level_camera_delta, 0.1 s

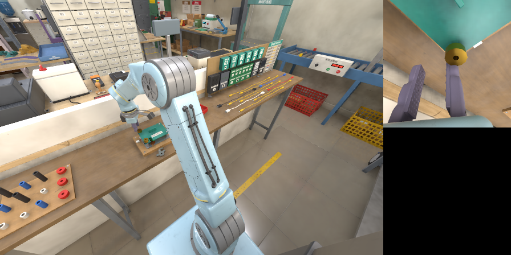R -268 469 506, 0 100 1, 14 1 -99, 28. Base. Camera 541, 0 67 74, 100 0 0

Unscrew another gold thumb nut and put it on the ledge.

R506500483500501500500
